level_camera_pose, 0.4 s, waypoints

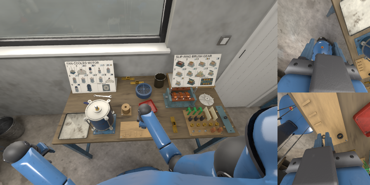R 35 844 338, 0 100 -3, 22 2 98, 12. L -498 729 124, -14 98 10, 58 0 81, 58. Base. Head -13 53. Camera 953, 0 80 60, 100 0 0
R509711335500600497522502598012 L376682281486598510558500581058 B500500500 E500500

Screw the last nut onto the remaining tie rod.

R492694346501600498461502592000 E501500
